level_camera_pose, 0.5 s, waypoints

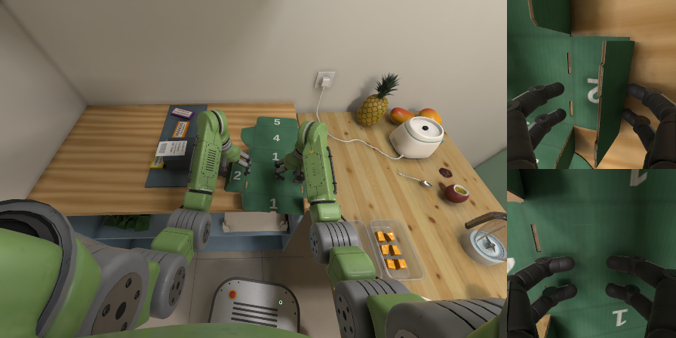R 139 703 435, -16 99 1, -98 -16 9, 33, tips 18 -25 131, 18 24 131, -18 24 131, -18 -26 131. L -68 681 452, 22 97 -2, -97 22 8, 74, tips 19 49 144, 18 -40 142, -18 -40 142, -18 49 146. Base. Head 8 56. Camera 720, 0 83 56, 100 0 0
R535676359484599501402484509033t500500500i500500500m500500500r500500500 L483670363522597498403522508074t500500500i500500500m500500500r500500500 B500500500 E500500

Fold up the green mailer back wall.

R545656374497599512400496509020t500506500i500491500m500491500r500509500 L485654363507600504401506509066t500491499i500499501m500499501r500493497
